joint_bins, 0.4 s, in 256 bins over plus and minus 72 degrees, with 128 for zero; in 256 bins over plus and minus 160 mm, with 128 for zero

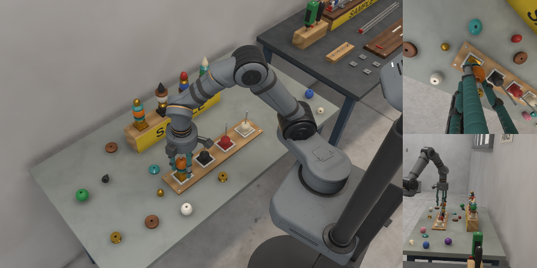R joints 24 -63 30 106 -13 52 -38, 482 168 939, 0 0 -100, 89 -45 0, 54. Torso joints 767. Base. Camera -16 763 2027, 38 -53 -76, -82 -58 0

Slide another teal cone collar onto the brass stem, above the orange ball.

127 129 127 127 127 130 128 131 128 128 128 128
